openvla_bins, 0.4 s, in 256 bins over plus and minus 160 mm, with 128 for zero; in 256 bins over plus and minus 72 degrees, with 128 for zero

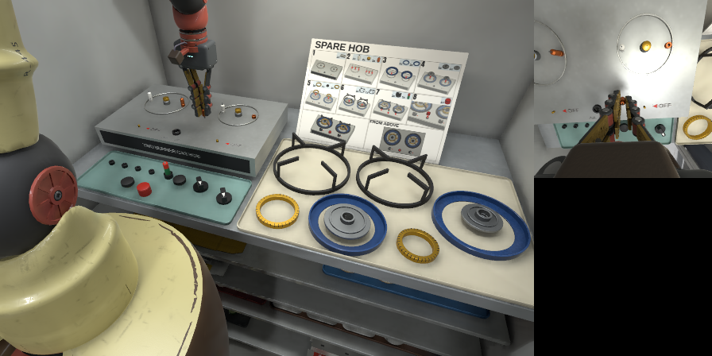R -175 -193 872, 0 76 65, 94 23 -26, 9. Base. Camera 1381, -1 -75 -66

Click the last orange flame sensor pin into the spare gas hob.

201 102 152 128 128 128 0 128 128 128
